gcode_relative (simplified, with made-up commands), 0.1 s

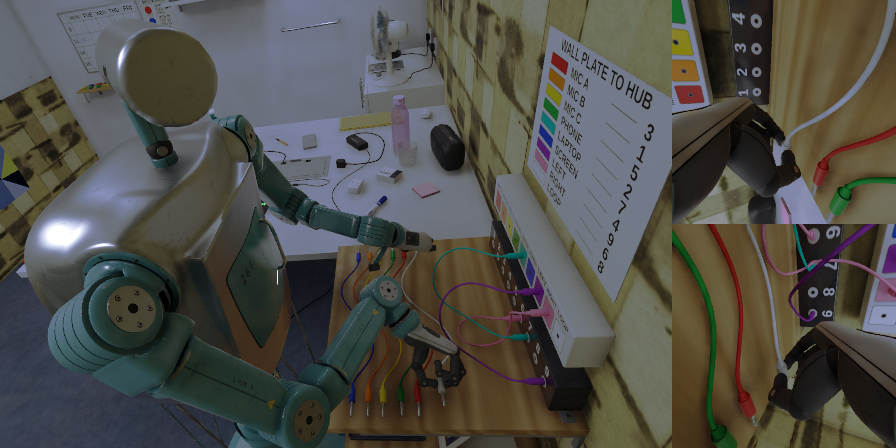R 458 -91 26, 2 -66 -75, 100 6 -3, 2, tips 18 35 106, 18 58 108, 6 44 64. L 447 329 33, 4 66 -75, -100 9 3, 2, tips 19 -33 106, 19 -57 108, 6 -44 63. Base. Camera 395 -504 778, -16 78 -60, 99 8 -15

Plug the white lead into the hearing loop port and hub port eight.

T1 G91 G1 X-8.7 Y4.6 Z9.2 A0.2 B0.2 C4.4 S0.0
T2 G91 G1 X-5.2 Y-16.4 Z13.0 A-0.1 B0.5 C-5.6 S0.0
